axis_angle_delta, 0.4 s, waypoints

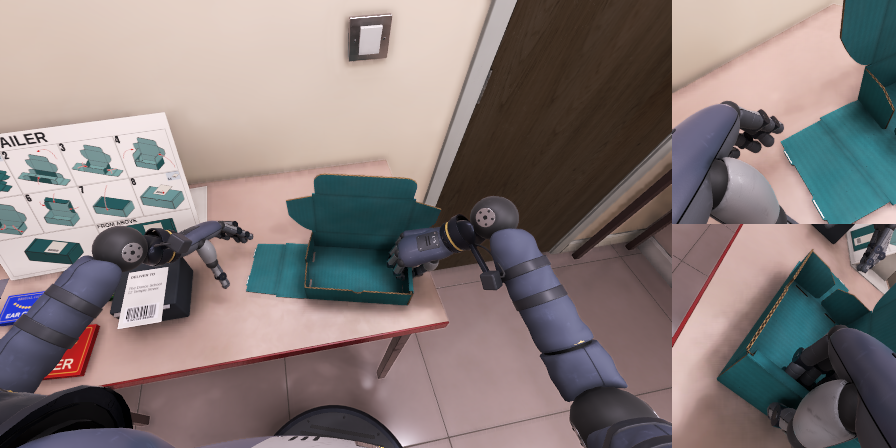R 456 -94 36, 4 3 -100, -14 99 2, 4, tips 15 39 122, 20 58 124, 4 57 123, -12 57 120, -27 58 109. L 428 271 59, -4 -47 -88, -100 8 0, 96, tips 15 12 123, 21 -106 124, 4 -99 125, -12 -101 123, -29 -96 106. Base. Head 9 54. Camera 121 11 662, 58 9 -81, 15 -99 0

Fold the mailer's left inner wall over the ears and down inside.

right position: 0.1 -0.1 -0.5; rotation: 0.99 0.14 0.03 3.0; gripper: 0.1; thumb: 0.4 2.7 -1.3; index: 0.0 -1.5 -0.6; middle: 0.1 -0.7 -0.3; ring: 0.0 -0.1 0.0; little: 0.0 0.1 0.0
left position: 0.1 0.3 -0.6; rotation: 0.80 -0.60 0.00 1.6; gripper: 7.7; thumb: 0.0 -1.2 0.1; index: 0.0 1.7 0.1; middle: 0.0 0.8 0.0; ring: 0.0 0.7 -0.2; little: 0.2 0.4 0.2
base: 0.0 0.0 0.0
